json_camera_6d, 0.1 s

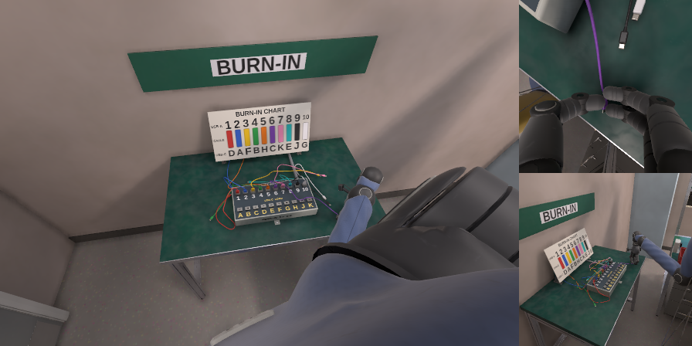R 374 200 1058, -16 71 69, 71 -41 58, 0, tips 0 -12 157, 15 6 160, -15 11 161. Base. Head -35 50. Camera 952, 0 -64 -77
{"arm": {"position": [0.374, 0.200, 1.058], "rotation": [-0.687, -0.581, 0.437, 0.710, -0.405, 0.576], "gripper": 0.000, "thumb": [0.000, -0.012, 0.157], "index": [0.015, 0.006, 0.160], "middle": [-0.015, 0.011, 0.161]}, "base": [0.000, 0.000, 0.000], "head": [-0.610, 0.874]}

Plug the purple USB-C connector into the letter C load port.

{"arm": {"position": [0.373, 0.194, 1.050], "rotation": [-0.687, -0.581, 0.436, 0.709, -0.405, 0.577], "gripper": 0.000, "thumb": [0.000, -0.008, 0.156], "index": [0.015, 0.002, 0.158], "middle": [-0.015, 0.005, 0.157]}, "base": [0.000, 0.000, 0.000], "head": [-0.607, 0.873]}
